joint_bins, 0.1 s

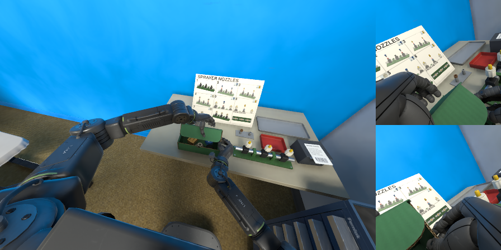R joints 8 13 -46 99 -66 -59 153, 542 -63 108, 88 40 -26, 45 -87 19, 0, tips 13 34 105, 17 48 106, 4 45 104, -10 47 102, -24 41 92. L joints 63 37 -73 102 59 -46 44, 539 9 177, -8 -39 -92, -88 45 -12, 64, tips 13 -1 105, 18 -78 106, 3 -78 106, -11 -78 102, -23 -79 90. Torso joints 766. Base. Camera 131 18 636, 66 15 -73, 22 -98 0

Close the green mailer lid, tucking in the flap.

128 128 128 128 128 128 128 0 128 125 129 129 131 129 128 128 128 128 128 128 128 128 128 127 127 126 125 128 131 126 202 128 128 128 128 128 128 128 128 128 128 128 128 128 128 128 128 128 128 128
